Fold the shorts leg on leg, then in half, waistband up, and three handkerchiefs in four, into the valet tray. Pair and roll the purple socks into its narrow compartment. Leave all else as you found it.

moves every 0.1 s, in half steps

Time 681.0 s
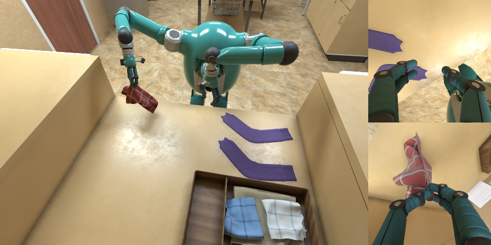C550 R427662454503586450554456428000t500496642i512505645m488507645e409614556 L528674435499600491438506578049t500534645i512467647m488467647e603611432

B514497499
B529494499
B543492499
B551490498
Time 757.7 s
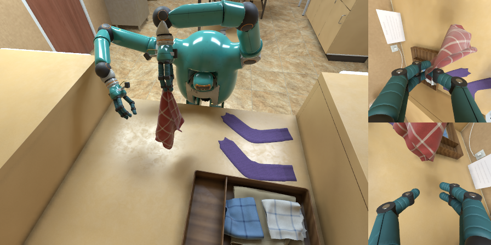C550 R431667405547567443473449418039t500471646i512528647m488528647e391619512 L484617390503582443521555580000t500502643i512495645m488494645e556576437

R500500500
hold
hold
hold
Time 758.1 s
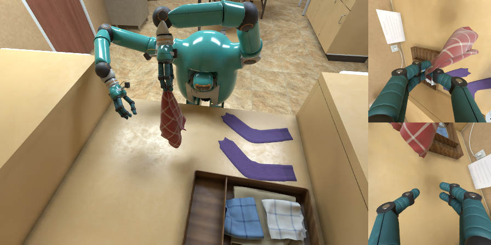C550 R431667405547567443473449418039t500471646i512528647m488528647e391619512 L484617390503582443521555580000t500502643i512495645m488494645e556576437

hold
hold
hold
hold
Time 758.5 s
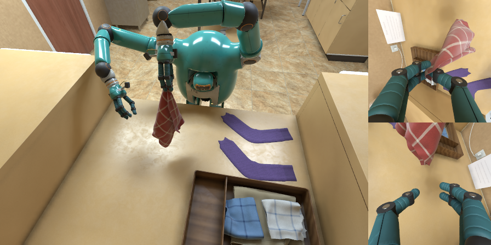C550 R431667405547567443473449418039t500471646i512528647m488528647e391619512 L484617390503582443521555580000t500502643i512495645m488494645e556576437

hold
hold
hold
hold
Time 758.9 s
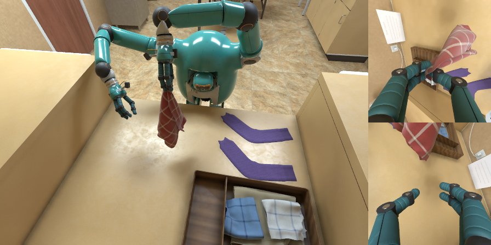C550 R431667405547567443473449418039t500471646i512528647m488528647e391619512 L484617390503582443522555580000t500502643i512495645m488494645e556576437

hold
hold
hold
hold
